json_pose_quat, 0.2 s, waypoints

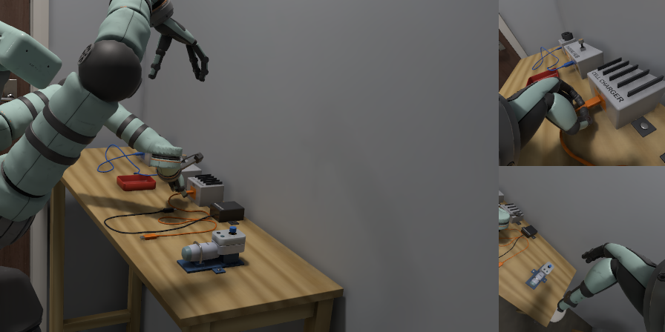R 458 -100 427, 0 0 -100, 100 0 0, 81, tips 13 -10 103, 18 89 104, 3 90 105. L 672 303 21, 50 0 -87, 1 -100 0, 0, tips 15 -30 89, 16 -46 90, 6 -37 55. Base. Camera -42 -1273 614, 48 83 -27, 87 -48 9
{"right": {"position": [0.458, -0.100, 0.427], "rotation": [0.000, -0.708, -0.707, 0.002], "gripper": 0.081, "thumb": [0.013, -0.010, 0.103], "index": [0.018, 0.089, 0.104], "middle": [0.003, 0.090, 0.105]}, "left": {"position": [0.672, 0.303, 0.021], "rotation": [0.001, -0.966, -0.004, -0.259], "gripper": 0.000, "thumb": [0.015, -0.030, 0.089], "index": [0.016, -0.046, 0.090], "middle": [0.006, -0.037, 0.055]}, "base": [0.000, 0.000, 0.000]}

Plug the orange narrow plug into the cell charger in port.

{"right": {"position": [0.458, -0.101, 0.427], "rotation": [0.000, -0.707, -0.707, 0.001]}, "left": {"position": [0.670, 0.304, 0.023], "gripper": 0.018, "thumb": [0.013, -0.017, 0.091], "index": [0.014, -0.062, 0.092], "middle": [0.005, -0.037, 0.060]}}
